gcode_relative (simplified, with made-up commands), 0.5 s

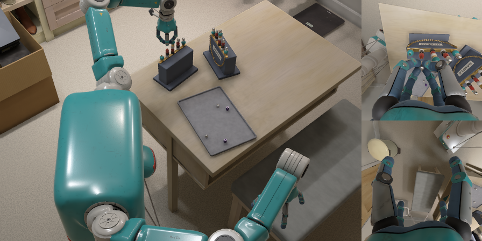R 527 -178 302, 0 0 -100, 0 100 0, 126, tips 0 -73 123, 72 0 123, 0 72 123, -72 0 123. L 246 654 217, 0 -1 -100, 5 100 -1, 8, tips 0 10 123, 11 0 123, 0 -11 123, -11 0 123. Base. Camera 173 -791 1514, 6 61 -79, 100 -8 1

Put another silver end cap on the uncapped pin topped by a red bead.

T2 G91 G1 X-0.1 Y-0.1 Z-23.1 A0.0 B0.0 C0.0 S0.0
